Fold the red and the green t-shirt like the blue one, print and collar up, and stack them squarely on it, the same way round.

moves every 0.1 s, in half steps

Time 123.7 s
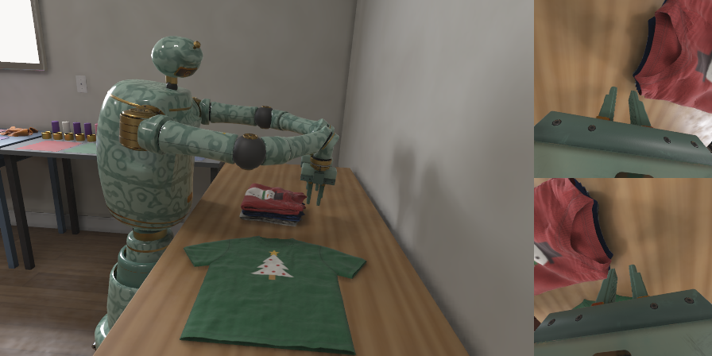C518 R543606515493600505599507491022e490553466 L546608551493600500401493509022e498548601

L497498500
hold
hold
R497488487500492497500 L479486497500498497507
R498478476498484494503 L460474492501496494514
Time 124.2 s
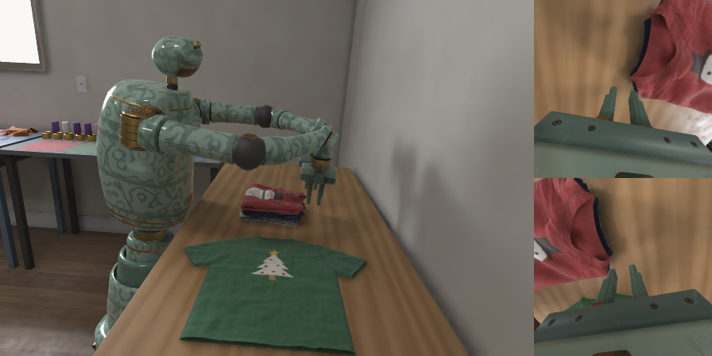C518 R543605513495600505600506495023e490553465 L543606550495600500400495508035e498547603

R497474471495482494500 L451468491501496494500
R496474473495482494500 L450470492501498494508
R496476473495480494500 L451470491501498494500
R498478473495480494500 L450472489499496496505
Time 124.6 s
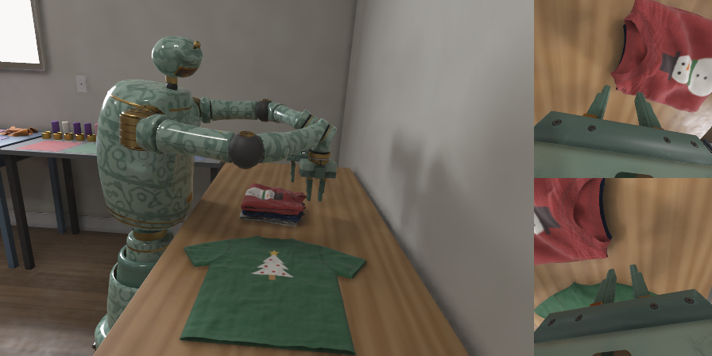C518 R542600507499600501600501510025e488551459 L533600548500600500400500506049e497542610

R499486477497480497500 L446484488
R500494484500478500500 L442498486500500500504
R501500489500478500500 L441504481
R503502487500478500500 L441504481500500500505
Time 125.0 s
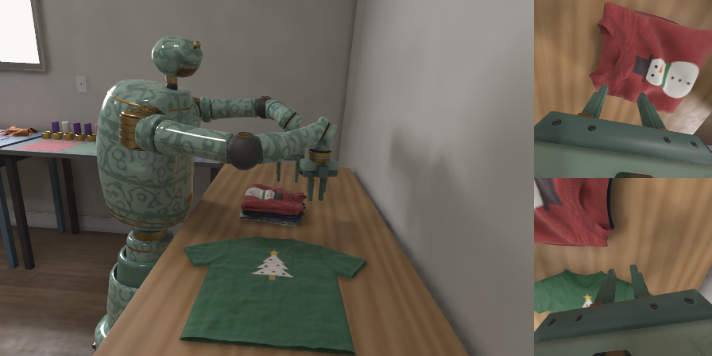C518 R543599503500600500597500526025e488551457 L520599544501600500400501505058e497539613

R501502486500478500500 L439504483
R501500486500478500503 L439504483501500502505
R503500487500476500500 L441504481
R503502487500476500500 L441504481501500502505
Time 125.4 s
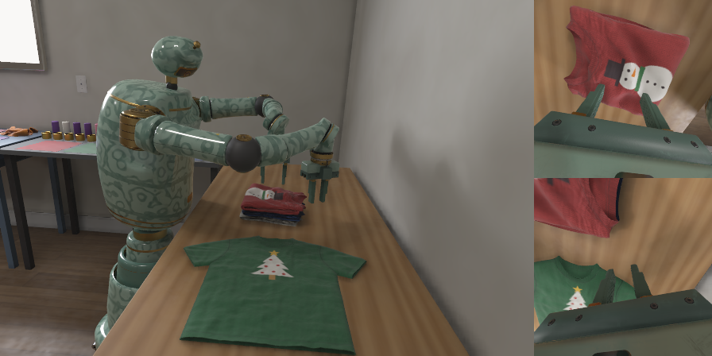C518 R543599500500600500590500543028e487552456 L508600540501600501400501505068e497537612

R501502486500478500500 L441504481e501502489
R501500486500478500500 L445506483e501502489
R501500489499478498500 L463520489e502512493
R501502489499478498500 L485536497
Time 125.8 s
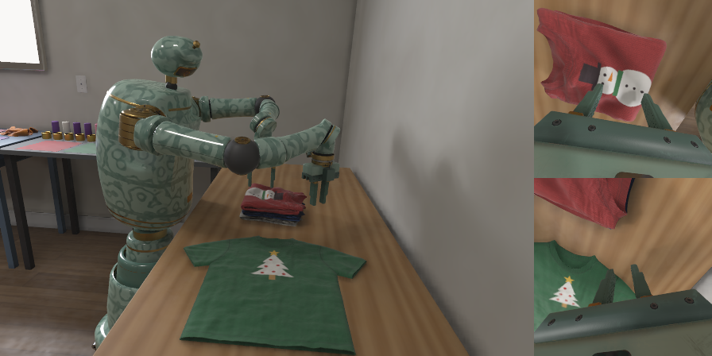C518 R544600497500600500582500557028e487553455 L498604537500600501400500505068e497538609

R503502487500478500500 L493544501
R503500487500478500500 L493544501
R501500486500476500500 L494532499
R501500486502476499500 L500520500
